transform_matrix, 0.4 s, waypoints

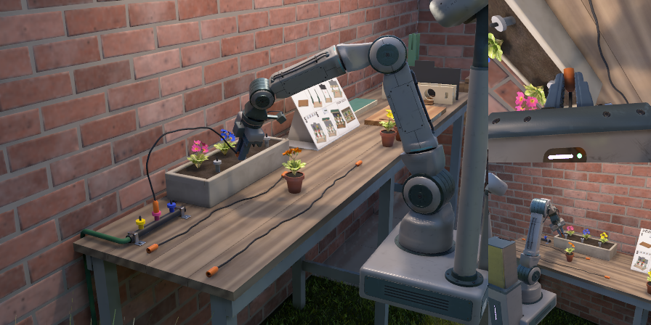R 600 94 151, 44 -15 -89, -71 54 -45, 15. Base. Camera -313 1516 681, 51 -80 -31, -85 -52 -4
matrix: -0.542 -0.715 0.441 0.600 -0.830 0.539 -0.146 0.094 -0.134 -0.445 -0.885 0.151; gripper: 0.015
base: 0.000 0.000 0.000

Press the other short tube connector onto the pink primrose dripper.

matrix: -0.691 -0.429 0.582 0.625 -0.548 0.836 -0.035 0.099 -0.471 -0.343 -0.813 0.172; gripper: 0.000
